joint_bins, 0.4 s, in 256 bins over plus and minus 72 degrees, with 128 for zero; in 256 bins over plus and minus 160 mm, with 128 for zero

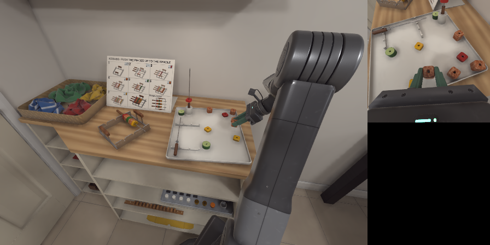R joints -16 37 75 43 76 73, 521 242 190, -23 63 -74, 94 34 0, 28. Torso joints 380. Base. Head 40 39. Camera -102 55 673, 60 49 -63, 64 -77 0

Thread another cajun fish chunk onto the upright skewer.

119 120 119 127 132 149 42 128 128 128 128 128 128
